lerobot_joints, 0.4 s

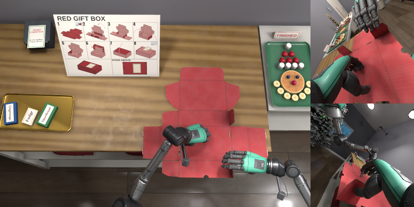R joints 8 46 -10 120 110 -57 -64, 399 -88 933, 14 62 -77, 13 76 64, 54, tips 14 13 125, 21 82 125, 4 83 125, -12 83 122, -28 85 109. L joints 48 23 -37 93 65 -81 -36, 512 34 877, 2 -1 -100, -22 97 -1, 57, tips 14 -10 124, 21 -82 126, 4 -83 125, -13 -83 121, -27 -85 109. Torso joints 242. Base. Camera 268 220 2164, 31 -2 -95, -4 -100 0
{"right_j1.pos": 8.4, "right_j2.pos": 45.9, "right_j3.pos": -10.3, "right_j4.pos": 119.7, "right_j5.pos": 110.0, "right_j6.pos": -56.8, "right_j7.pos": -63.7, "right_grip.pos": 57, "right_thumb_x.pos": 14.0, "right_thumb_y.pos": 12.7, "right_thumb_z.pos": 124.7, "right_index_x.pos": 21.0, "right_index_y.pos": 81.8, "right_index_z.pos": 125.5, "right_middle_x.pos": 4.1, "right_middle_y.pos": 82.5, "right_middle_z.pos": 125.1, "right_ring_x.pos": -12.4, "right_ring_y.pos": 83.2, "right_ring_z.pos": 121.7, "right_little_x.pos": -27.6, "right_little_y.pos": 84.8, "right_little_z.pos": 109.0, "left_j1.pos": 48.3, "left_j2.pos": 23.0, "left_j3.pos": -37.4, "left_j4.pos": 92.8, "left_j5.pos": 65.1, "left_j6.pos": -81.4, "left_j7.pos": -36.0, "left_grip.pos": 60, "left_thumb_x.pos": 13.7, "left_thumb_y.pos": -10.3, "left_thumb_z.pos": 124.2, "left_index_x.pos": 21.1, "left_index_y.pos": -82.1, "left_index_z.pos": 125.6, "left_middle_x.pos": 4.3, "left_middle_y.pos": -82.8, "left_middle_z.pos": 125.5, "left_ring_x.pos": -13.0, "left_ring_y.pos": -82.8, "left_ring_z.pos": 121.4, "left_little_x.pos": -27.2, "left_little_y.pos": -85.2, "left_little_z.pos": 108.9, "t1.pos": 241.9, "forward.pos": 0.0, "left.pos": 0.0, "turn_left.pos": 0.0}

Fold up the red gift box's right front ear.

{"right_j1.pos": 11.3, "right_j2.pos": 42.3, "right_j3.pos": -18.0, "right_j4.pos": 117.8, "right_j5.pos": 104.8, "right_j6.pos": -52.9, "right_j7.pos": -64.0, "right_grip.pos": 55, "right_thumb_x.pos": 15.0, "right_thumb_y.pos": 14.7, "right_thumb_z.pos": 124.7, "right_index_x.pos": 20.9, "right_index_y.pos": 81.8, "right_index_z.pos": 125.4, "right_middle_x.pos": 4.1, "right_middle_y.pos": 82.4, "right_middle_z.pos": 125.1, "right_ring_x.pos": -12.4, "right_ring_y.pos": 82.5, "right_ring_z.pos": 121.7, "right_little_x.pos": -27.6, "right_little_y.pos": 84.6, "right_little_z.pos": 109.0, "left_j1.pos": 47.4, "left_j2.pos": 22.9, "left_j3.pos": -37.5, "left_j4.pos": 92.2, "left_j5.pos": 65.1, "left_j6.pos": -80.4, "left_j7.pos": -36.6, "left_grip.pos": 44, "left_thumb_x.pos": 18.7, "left_thumb_y.pos": -20.3, "left_thumb_z.pos": 124.2, "left_index_x.pos": 20.6, "left_index_y.pos": -82.5, "left_index_z.pos": 125.3, "left_middle_x.pos": 3.3, "left_middle_y.pos": -81.8, "left_middle_z.pos": 125.5, "left_ring_x.pos": -12.4, "left_ring_y.pos": -83.3, "left_ring_z.pos": 121.6, "left_little_x.pos": -27.3, "left_little_y.pos": -85.6, "left_little_z.pos": 109.2, "t1.pos": 240.9, "forward.pos": 0.0, "left.pos": 0.0, "turn_left.pos": 0.0}
